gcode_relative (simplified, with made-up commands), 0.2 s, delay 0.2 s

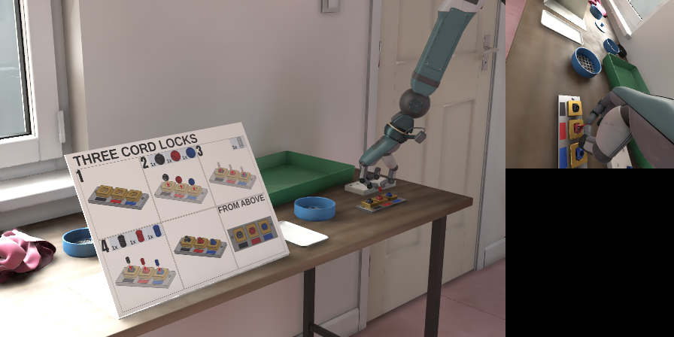R 544 30 42, -15 -9 -99, 98 15 -16, 0, tips 17 35 107, 19 53 108, 6 43 70. Base. Camera 551 1752 563, 18 -95 -27, -98 -18 0

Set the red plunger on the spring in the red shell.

G91 G1 X-0.9 Y-0.6 Z-6.1 A0.9 B0.3 C-1.4 S0.6
